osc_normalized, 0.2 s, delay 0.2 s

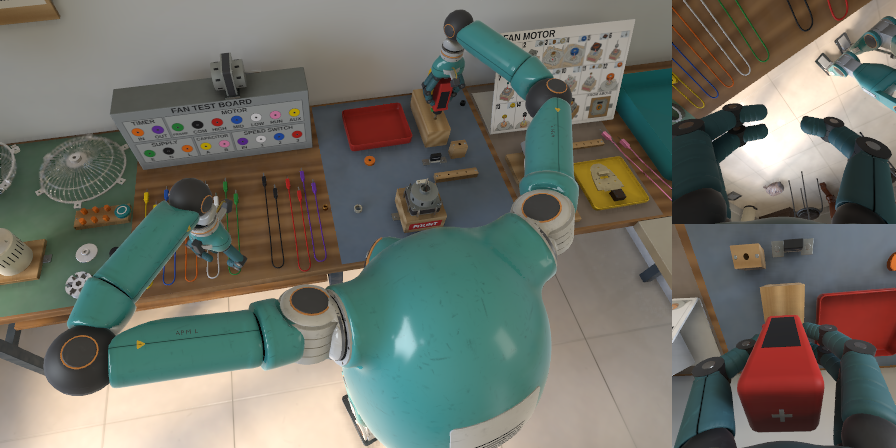R 600 -389 157, 0 -1 -100, 25 97 -1, 35, tips 0 -27 145, 12 25 146, -12 26 146. L 317 345 202, -1 0 -100, -76 -65 1, 32, tips 0 25 130, 12 -24 131, -12 -24 131. Base. Camera -188 284 1068, 48 -20 -85, -40 -92 -1

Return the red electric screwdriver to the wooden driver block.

[0.000, -0.002, 0.000, 0.000, 0.000, 0.000, 0.36, 0.000, -0.049, 0.010, 0.000, 0.042, 0.008, 0.000, 0.042, 0.007, 0.000, 0.000, 0.000, 0.000, 0.000, 0.000, 0.49, 0.000, 0.000, 0.000, 0.000, 0.000, 0.000, 0.000, 0.000, 0.000, 0.000, 0.000, 0.000]
